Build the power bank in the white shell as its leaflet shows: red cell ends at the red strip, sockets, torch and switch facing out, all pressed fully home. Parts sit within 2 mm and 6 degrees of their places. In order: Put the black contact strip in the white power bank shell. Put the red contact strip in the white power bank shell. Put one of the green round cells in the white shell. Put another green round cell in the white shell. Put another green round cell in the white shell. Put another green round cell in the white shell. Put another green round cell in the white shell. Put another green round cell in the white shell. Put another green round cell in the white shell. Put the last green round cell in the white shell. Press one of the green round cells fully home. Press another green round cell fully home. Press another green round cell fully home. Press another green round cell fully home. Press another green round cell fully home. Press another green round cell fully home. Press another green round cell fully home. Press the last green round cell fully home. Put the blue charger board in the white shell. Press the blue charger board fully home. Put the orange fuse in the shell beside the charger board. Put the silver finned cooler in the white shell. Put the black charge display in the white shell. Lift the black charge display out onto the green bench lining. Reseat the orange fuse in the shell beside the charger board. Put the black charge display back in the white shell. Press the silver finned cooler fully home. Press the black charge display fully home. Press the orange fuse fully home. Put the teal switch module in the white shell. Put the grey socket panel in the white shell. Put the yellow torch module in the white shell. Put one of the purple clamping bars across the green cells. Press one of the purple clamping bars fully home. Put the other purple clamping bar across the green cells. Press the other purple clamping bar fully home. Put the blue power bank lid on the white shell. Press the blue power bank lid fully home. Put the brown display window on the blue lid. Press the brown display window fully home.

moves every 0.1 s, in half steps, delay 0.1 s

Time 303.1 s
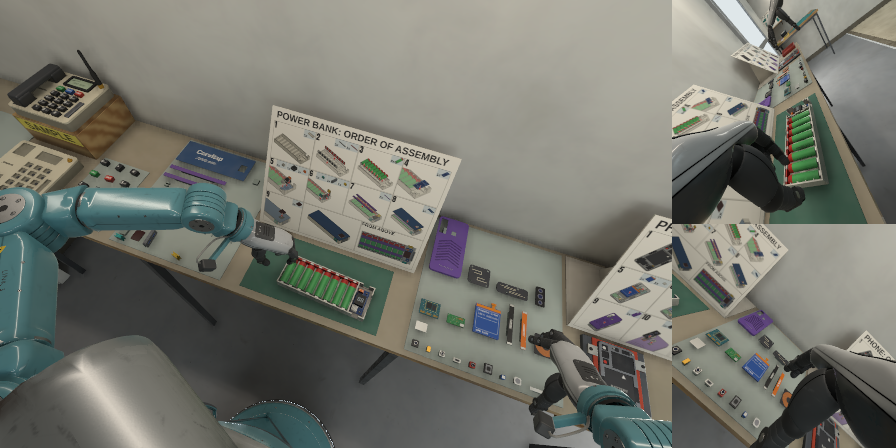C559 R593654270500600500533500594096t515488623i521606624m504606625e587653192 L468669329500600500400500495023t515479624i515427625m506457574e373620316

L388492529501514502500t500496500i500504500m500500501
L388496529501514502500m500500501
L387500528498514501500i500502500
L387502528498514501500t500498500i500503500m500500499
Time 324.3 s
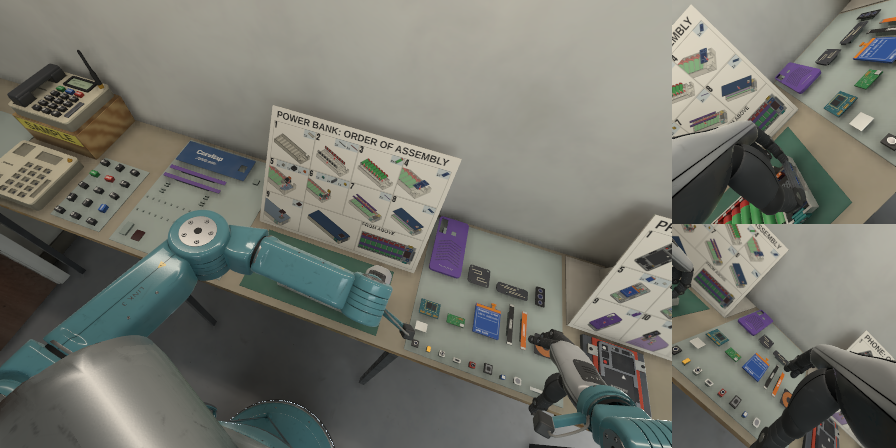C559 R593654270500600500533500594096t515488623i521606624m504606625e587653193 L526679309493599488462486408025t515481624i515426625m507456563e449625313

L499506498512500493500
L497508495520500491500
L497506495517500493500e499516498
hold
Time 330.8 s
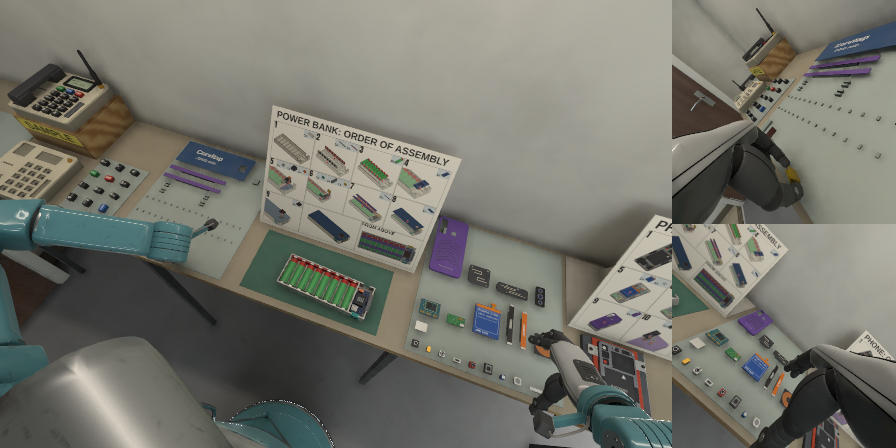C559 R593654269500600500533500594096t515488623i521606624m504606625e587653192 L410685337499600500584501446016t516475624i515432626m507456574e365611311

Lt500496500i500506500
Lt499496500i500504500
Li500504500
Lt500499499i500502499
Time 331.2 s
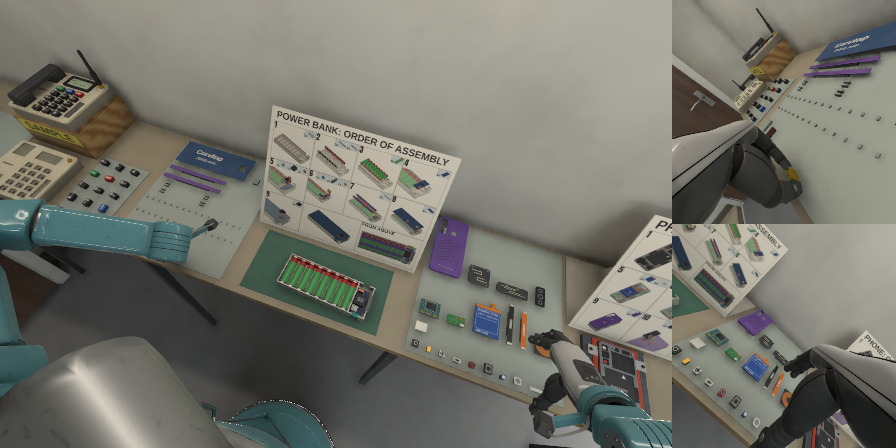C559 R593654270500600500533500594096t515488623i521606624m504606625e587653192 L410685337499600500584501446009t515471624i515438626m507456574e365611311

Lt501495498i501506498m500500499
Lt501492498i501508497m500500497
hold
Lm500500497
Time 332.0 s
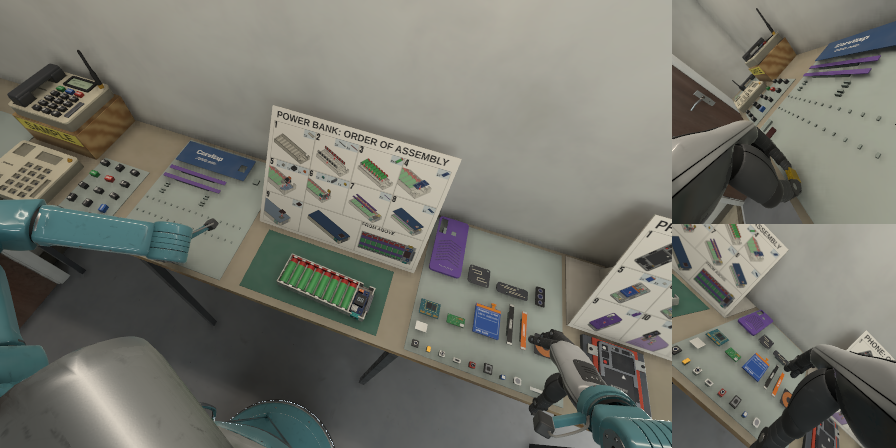C559 R593654270500600500533500594096t515488623i521606624m504606625e587653192 L410685337499600500584501446007t515470624i516440625m507456569e365611311

L500472500m500500497e498482496
L508460498500506500500
L520462496497516499500
L540468494497530499500m500500497
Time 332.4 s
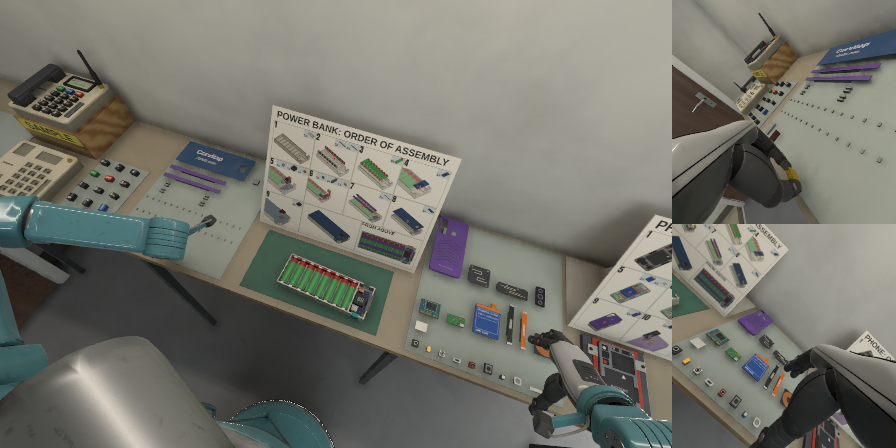C559 R593654270500600500533500594096t515488623i521606624m504606625e587653192 L411679337500600500582500443007t516470624i516439625m507456566e365608310

L564476492498546496500
L583482489498560496500
L595482487495570496500e532478517
L599482485495574496500e535474515
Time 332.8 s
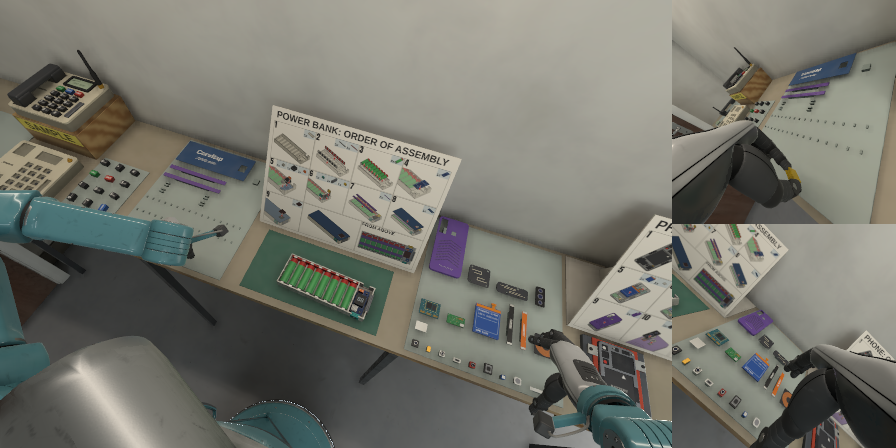C559 R593654270500600500533500594096t515488623i521606624m504606625e587653193 L425674335501600498557498418007t516470624i516439625m507456563e370604313

L601482484495574496500
L601484485494574497500
L602488487495574498500
L602490487495574498500e541488516
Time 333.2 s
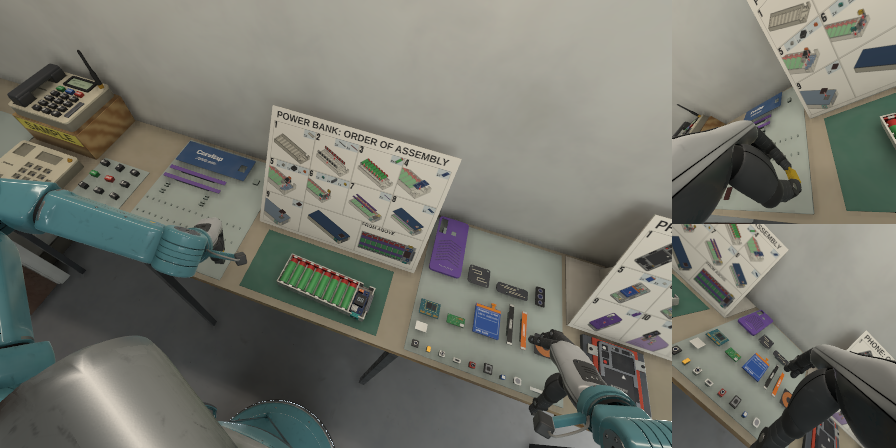C559 R593654269500600500533500594096t515488623i521606624m504606625e587653193 L450670331500600493498493400007t516470624i516439625m507456563e379601317

L603494484495574498500e543490515
L603496484495576498500e547494515
L603500484493576499500e553502517
L604502486494574501500e560504517
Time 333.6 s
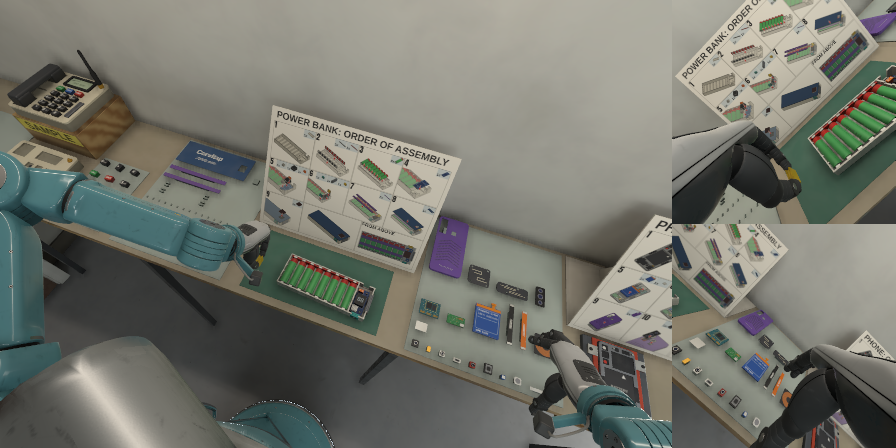C559 R593654269500600500533500594096t515488623i521606624m504606625e587653193 L472669328494599490446488417007t516470624i516439625m507456563e390599320

L604506486496574500500e572506515
L604508486496574500500
L603510484496574502500
L603516484496574502500
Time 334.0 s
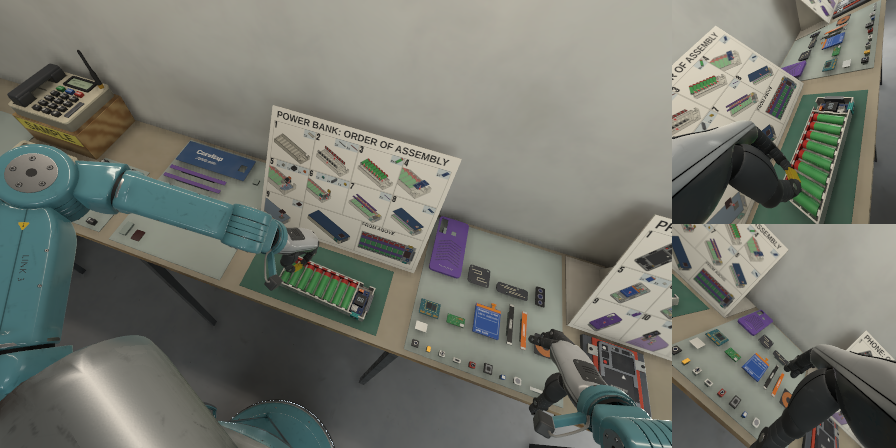C559 R593654269500600500533500594096t515488623i521606624m504606625e587653193 L491670325488599492414485452007t516470624i516439625m507456563e407601323

L604518486497574504500
L604518486498574505500
L602518483500574504500
L589518483499568503500
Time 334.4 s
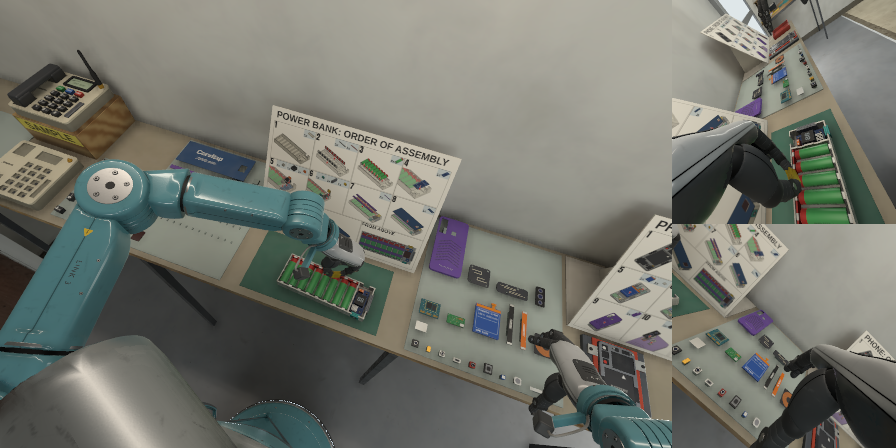C559 R593654270500600500533500594096t515488623i521606624m504606625e587653193 L516674321480598499403480511007t516470624i516439625m507456563e431612322

L571516488501554502500
L546510493502534499500
L519504497502516499500
Le506510499
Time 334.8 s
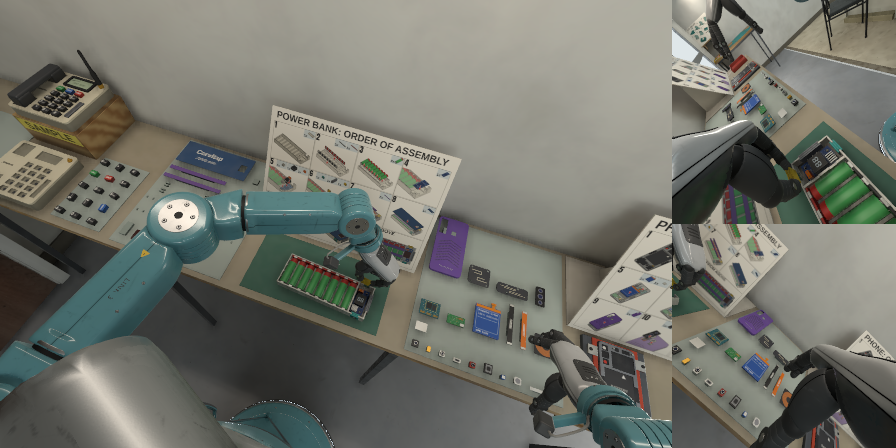C559 R594654269500600500533500594096t515488623i521606624m504606625e587653193 L526676319480598504409480537007t516470624i516439625m507456563e445619316

L499500503
hold
hold
hold
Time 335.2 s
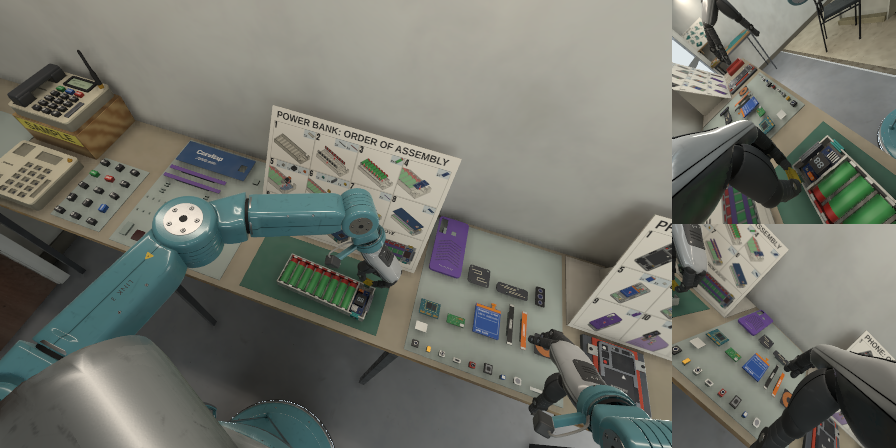C559 R593654269500600500533500594096t515488623i521606624m504606625e587653193 L526676320480598505410480538007t516470624i516439625m507456563e445620316

hold
L500508500502500499500
L501514497503502496500
L501514497
L500510500
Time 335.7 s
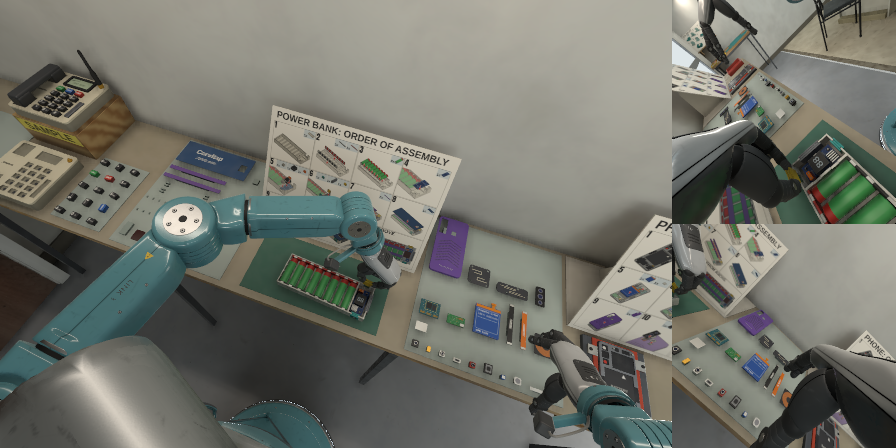C559 R593654270500600500533500594096t515488623i521606624m504606625e587653193 L526679319482598507410481538007t516470624i516439625m507456563e444621317

L501506502
L502504499499500498500
L500502500496500489500
L495502503491500480500
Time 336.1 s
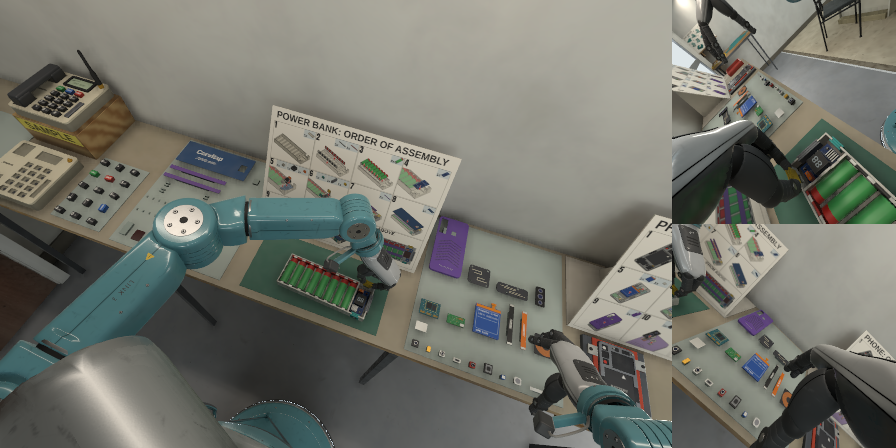C559 R594654269500600500533500594096t515488623i521606624m504606625e587653193 L526680320487599505409486538007t516470624i516440625m507456563e443622317

L490502503488500474500
L490504503489500476500
L495504503494500485500
L498504501
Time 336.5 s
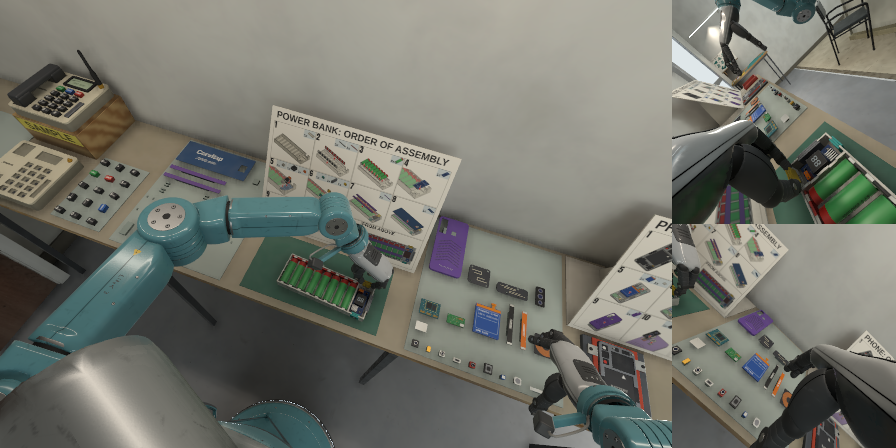C559 R593654270500600500533500594096t515488623i521606624m504606625e587653193 L525680320500600499408501539007t516470624i516439625m507456563e434628321

hold
hold
hold
hold
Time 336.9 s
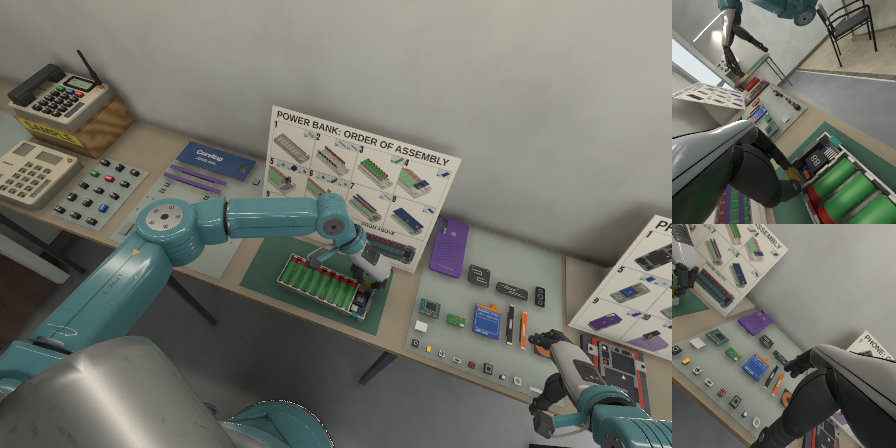C559 R593654270500600500533500594096t515488623i521606624m504606625e587653193 L525680320501600499408501539007t516470624i516439625m507456563e434628321

hold
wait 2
Lt501496499i500503499
Lt499500500i500501500
Lt500501500i500499500
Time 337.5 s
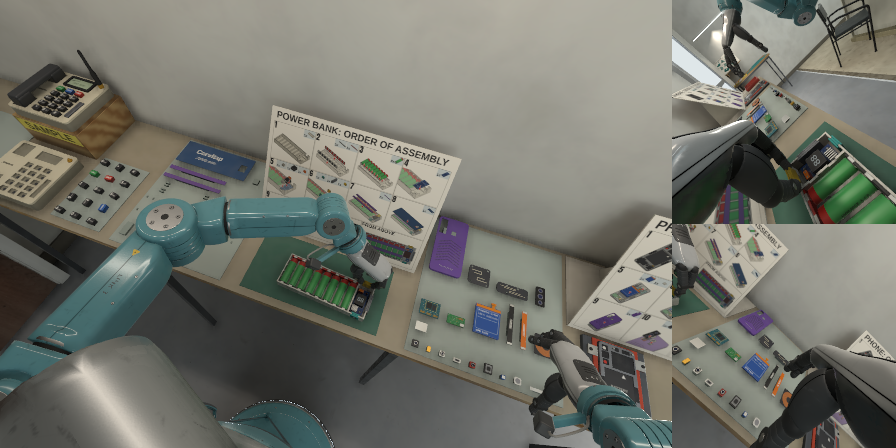C559 R593654270500600500533500594096t515488623i521606624m504606625e587653193 L525681320501600499408501539008t516470624i515439625m507456563e434628321

Lt500502500i500499500
Lt500502500i500498500
hold
hold
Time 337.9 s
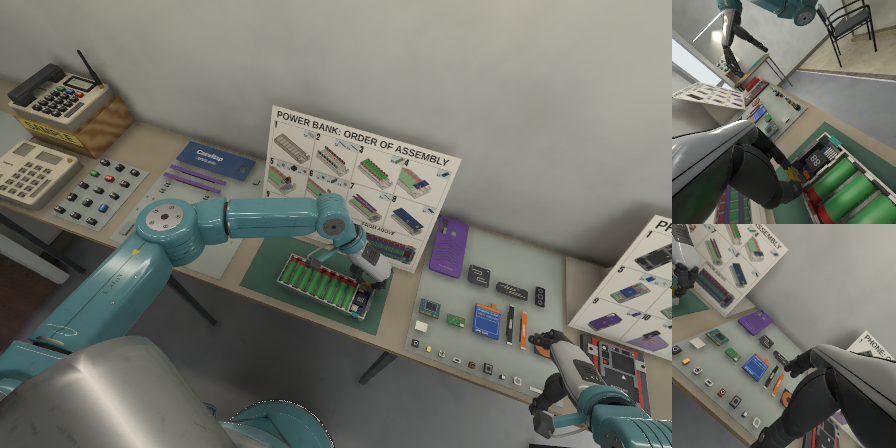C559 R593654270500600500533500594096t515488623i521606624m504606625e587653193 L525680320501600499408501539011t515472624i515437625m507456563e434628321

hold
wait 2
L500488500500484500500
L500478500500468500500
L500480500503462501500i500498500m500502503
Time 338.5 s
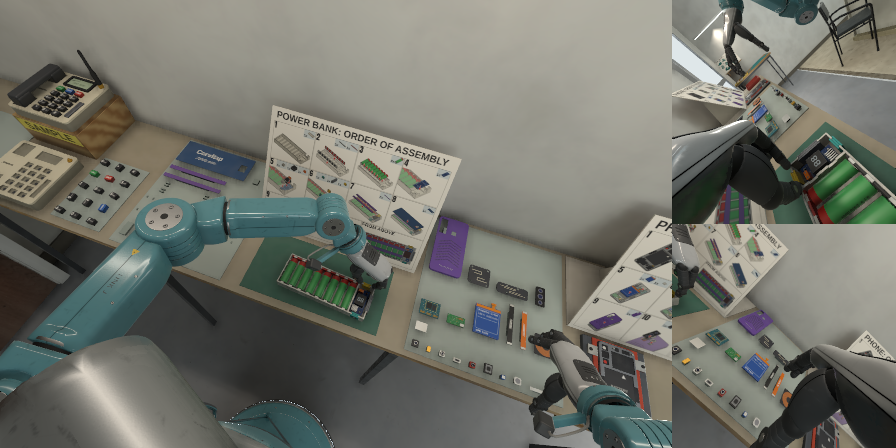C559 R594654270500600500533500594096t515488623i521606624m504606625e587653193 L525679320501600499405501531012t515472624i515436625m507456563e432625322

L500488500501462502500m500501507e489460506
L502494499500476500500i500498500m500501507
L500498500500490500500m500500504
Lt500501500i500499500m499500502
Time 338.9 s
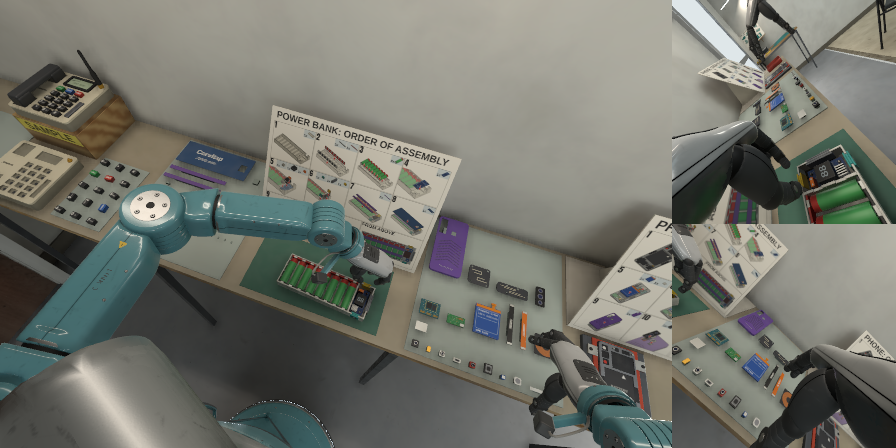C559 R594654269500600500533500594096t515488623i521606624m504606625e587653193 L526677320500600500401500510012t515472624i515434625m507457570e430620322

Lm499500502
hold
Lt500504501i499494501m500500502
Lt500516502i499482502m500499502
Lt500528501i499470500
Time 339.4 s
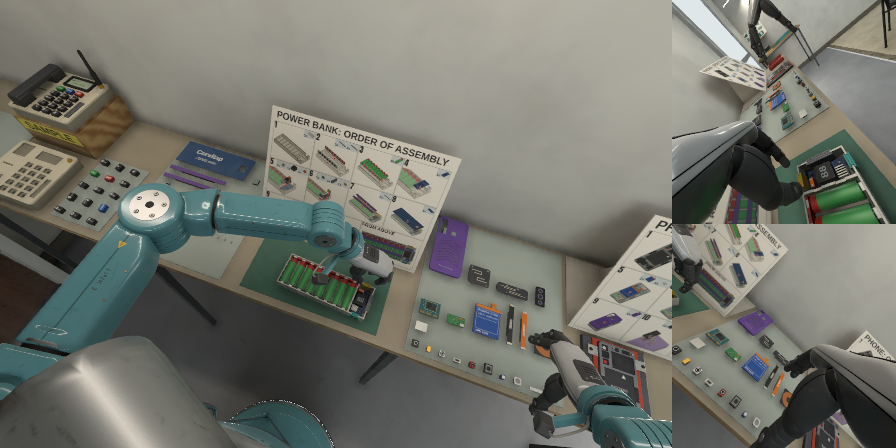C559 R593654270500600500533500594096t515488623i521606624m504606625e587653193 L525677320500600500400500510017t515475625i515430626m506457572e430620322

Lt500532499i500469498m500499502
Lt500525497i501479497
hold
hold
